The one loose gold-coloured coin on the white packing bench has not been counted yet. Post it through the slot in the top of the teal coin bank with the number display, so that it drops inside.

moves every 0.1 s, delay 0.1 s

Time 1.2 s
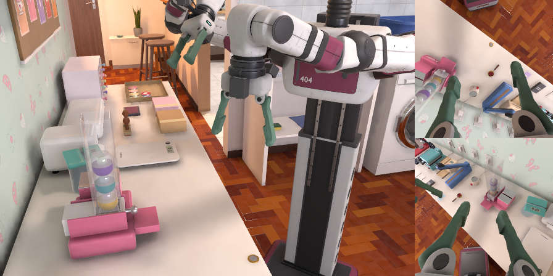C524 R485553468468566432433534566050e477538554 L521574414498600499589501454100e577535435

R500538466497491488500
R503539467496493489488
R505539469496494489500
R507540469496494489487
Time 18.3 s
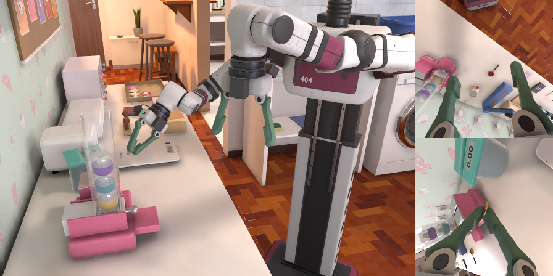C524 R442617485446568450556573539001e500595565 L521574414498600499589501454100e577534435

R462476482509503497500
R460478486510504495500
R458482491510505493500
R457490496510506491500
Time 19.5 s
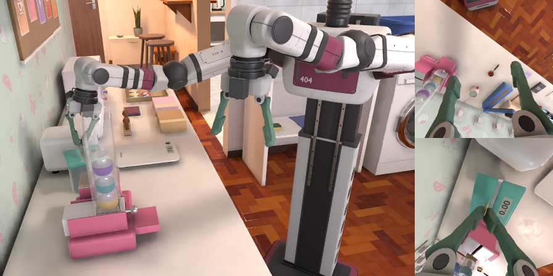C524 R410612486480597487584524549001e479566515 L521574414498600499589501454100e577534435

hold
R503507500500501500500
R506513500
R504513500
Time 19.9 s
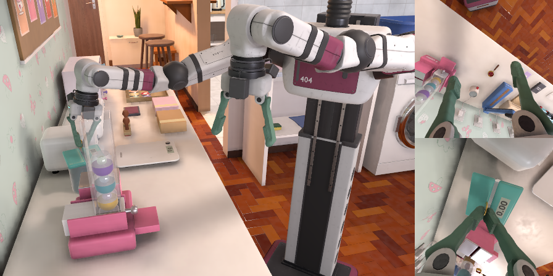C524 R411615486480597487584524548001e479569516 L521574414498600499589501454100e577534435

R501511501
R500510501
R500508500
R501505500
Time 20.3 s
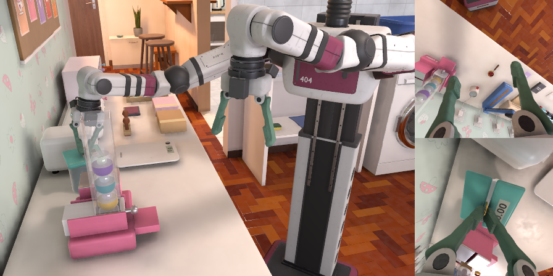C524 R412619486480597487584524548001e480571516 L521574414498600499589501454100e577534435

hold
hold
R500499500
hold
R500500500500500500510
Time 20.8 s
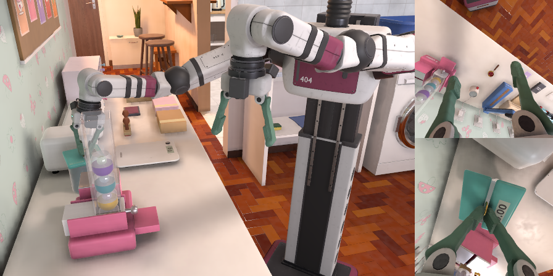C524 R412620486480597487584524548001e480571516 L521574414498600499589501454100e577534435

R500500500500500500507
hold
hold
hold
hold
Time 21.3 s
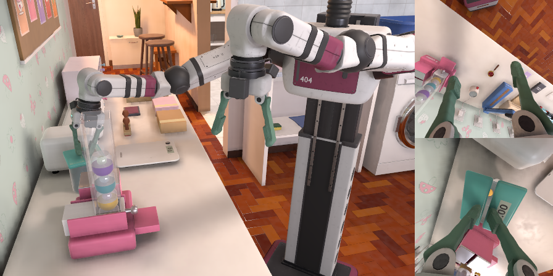C524 R412619486480597487584524548013e480571516 L521574414498600499589501454100e577534435

R500499500
R501494500
R503486501500500500516
R510475504
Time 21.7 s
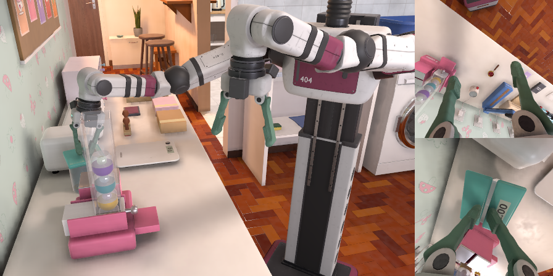C524 R412618486480597487584524548013e480571517 L521574414498600499589501454100e577534435

R519467507500500500532
R529470511
R534477512500500499539
R528486510
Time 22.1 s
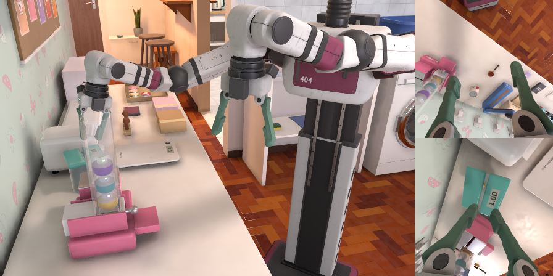C524 R421605490479597487584525548033e479574534 L521574414498600499589501454100e577534435

R518493506
R509498502
hold
hold
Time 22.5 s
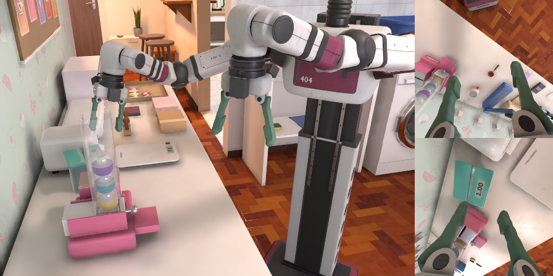C524 R428602492480597487584524548060e479573540 L521574414498600499589501454100e577534435

hold
hold
hold
hold
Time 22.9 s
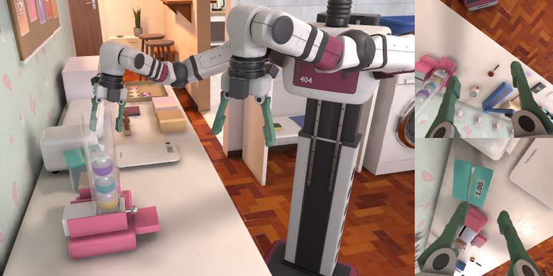C524 R428602492480597487585524548060e479573540 L521574414498600499589501454100e577534435

hold
hold
hold
hold
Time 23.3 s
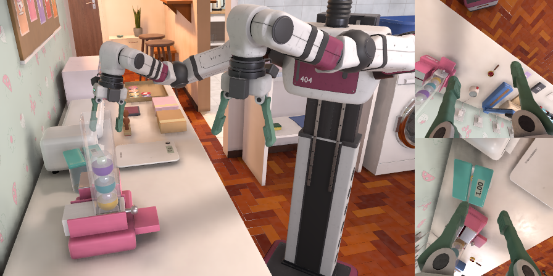C524 R428602492480597487585523548060e479573540 L521574414498600499589501454100e577534435

hold
hold
hold
hold
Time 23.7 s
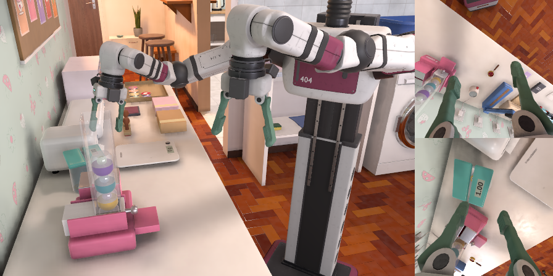C524 R428602492480597487585523548060e479573540 L521574414498600499589501454100e577534435

done
